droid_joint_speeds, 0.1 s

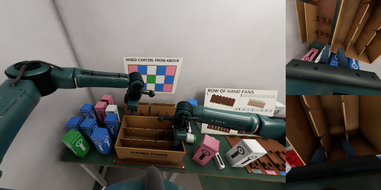R joints 74 39 -91 111 -106 83 -19, 401 -131 94, 0 0 -100, 100 2 0, 53. L joints 100 24 -105 96 85 -83 -16, 492 97 191, 17 15 -97, -98 -2 -18, 24. Torso joints 419. Base. Head 5 36. Camera 116 8 577, 81 7 -59, 9 -100 0

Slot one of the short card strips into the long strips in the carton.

[0.00, 0.00, 0.00, 0.00, 0.00, 0.00, 0.00, 0.52, -0.03, -0.34, 0.01, -1.09, 0.05, -0.03, -0.74, 0.78, 0.001, 0.000, 0.000, 0.00, 0.00, 0.00]
